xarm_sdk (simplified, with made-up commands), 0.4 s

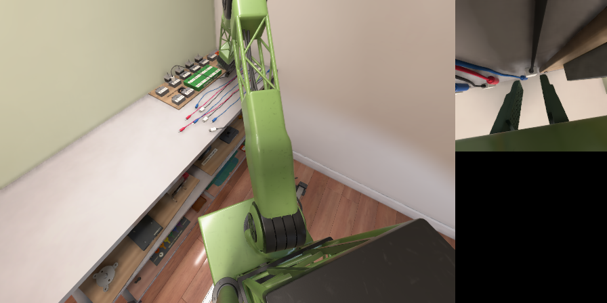R 1081 -284 24, 67 -55 -50, 64 77 0, 31. Base. Head -20 55. Camera 8 170 632, 53 -19 -82, -34 -94 0
arm.set_servo_cartesian([1081.5, -284.4, 24.4, -180.0, 59.7, 140.5])
arm.set_gripper_position(254)
base.move(0.0, 0.0, 0.0)
head.move(-19.7, 55.4)

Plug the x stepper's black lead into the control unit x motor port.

arm.set_servo_cartesian([1084.4, -292.9, 16.6, -180.0, 59.8, 140.5])
base.move(-0.1, 0.1, 0.0)
head.move(-19.6, 55.4)
